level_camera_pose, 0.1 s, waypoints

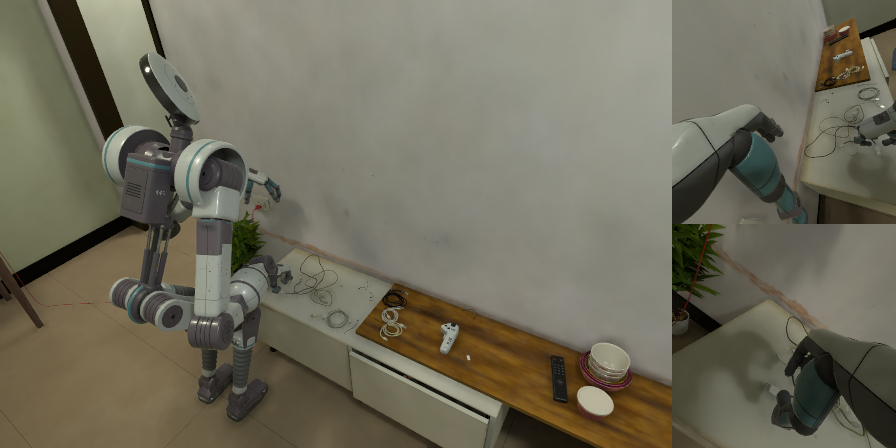R -358 1305 1459, 0 100 0, 50 1 86, 15, tips 24 33 133, 26 83 135, 8 54 93. L -430 978 1705, 1 100 0, -100 1 -1, 119, tips 21 13 152, 30 -130 154, 6 -130 154. Camera 1769, -5 56 83, 100 9 0
R411826615500600500550501586015t500500500i500500500m500500500 L392745676501600500400501499119t500500500i500500500m500500500

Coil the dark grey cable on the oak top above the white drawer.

R409834616500600500549501587015i500501500m500500501 L393745676501600500400501498119
